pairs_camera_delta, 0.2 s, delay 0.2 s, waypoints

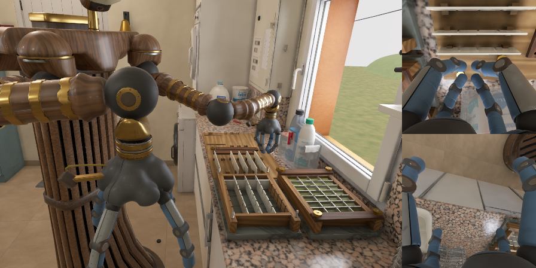R -120 200 515, -4 93 35, 45 -30 84, 195, tips 0 -110 179, 109 0 179, 0 109 179, -109 0 179. L 348 83 1431, -4 94 35, -76 -26 60, 19, tips 0 20 179, 20 0 179, 0 -19 179, -20 0 179. Base. Camera 697, 4 -93 -35

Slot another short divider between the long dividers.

R: position x=+0 y=+0 z=+0 rotation rx=-0.1 ry=+0.0 rz=+0.0 ring ring_x=+0 ring_y=+0 ring_z=+0 | L: position x=-17 y=+47 z=+16 rotation rx=+0.3 ry=-0.5 rz=-0.4 grip=+2 thumb thumb_x=+0 thumb_y=+1 thumb_z=+0 index index_x=+1 index_y=+0 index_z=+0 middle middle_x=+0 middle_y=-1 middle_z=+0 ring ring_x=-1 ring_y=+0 ring_z=+0 | base forward=+0 left=+0 turn_left=+0.0
